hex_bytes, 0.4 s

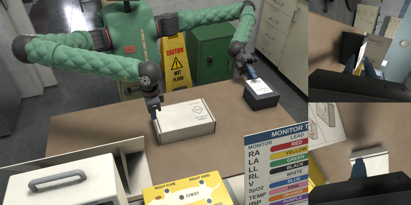R -61 694 694, -1 100 0, -22 0 98, 0. L 424 752 967, 20 26 -94, 5 -97 -26, 27. Base. Camera 832, -6 67 74, 100 8 0

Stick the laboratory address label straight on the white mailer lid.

800800800800800800FFF7FD8037FB800800800FFF800800800
